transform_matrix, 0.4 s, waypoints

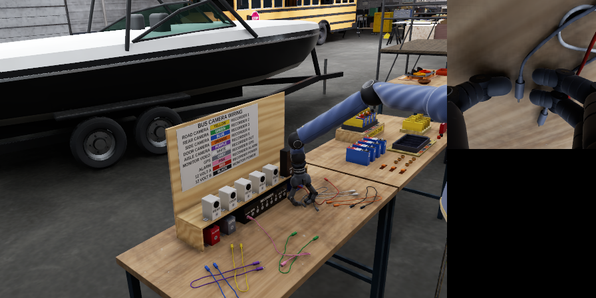R 650 -700 7, -14 10 -99, -86 -51 7, 23, tips 0 -24 158, 15 22 160, -15 22 160. Base. Camera 553 1134 1012, 26 -90 -35, -97 -26 -5
matrix: 0.494 -0.858 -0.138 0.650 -0.856 -0.508 0.099 -0.700 -0.155 0.069 -0.985 0.007; gripper: 0.023; thumb: 0.000 -0.024 0.158; index: 0.015 0.022 0.160; middle: -0.015 0.022 0.160
base: 0.000 0.000 0.000

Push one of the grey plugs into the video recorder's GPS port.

matrix: 0.487 -0.863 -0.138 0.649 -0.860 -0.501 0.101 -0.700 -0.156 0.069 -0.985 0.002; thumb: 0.000 -0.024 0.159; middle: -0.015 0.021 0.161
